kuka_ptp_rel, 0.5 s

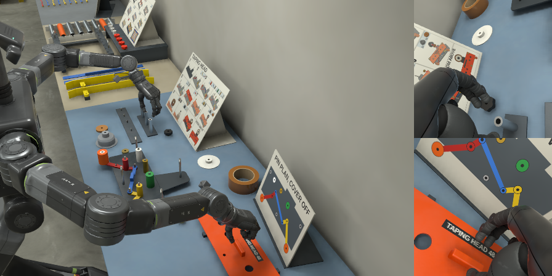R joints 89 62 -106 76 80 -37 22, 579 -439 73, 0 0 -100, 100 0 0, 38, tips 15 20 124, 24 73 125, 6 73 125, -10 40 66, -21 39 60. L joints 85 64 -92 83 114 -54 -46, 515 330 115, 0 0 -100, -57 82 0, 42, tips 15 -18 124, 23 -75 126, 6 -75 126, -10 -40 66, -22 -39 60. Torso joints 336. Base. Camera 128 -1243 1063, 32 76 -56, 92 -38 1

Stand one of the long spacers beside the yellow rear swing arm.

R: GRIP(38.7)
L: PTP_REL {A1 -0.41, A2 -0.31, A3 -0.03, A4 -0.31, A5 -0.10, A6 0.41, A7 0.23}
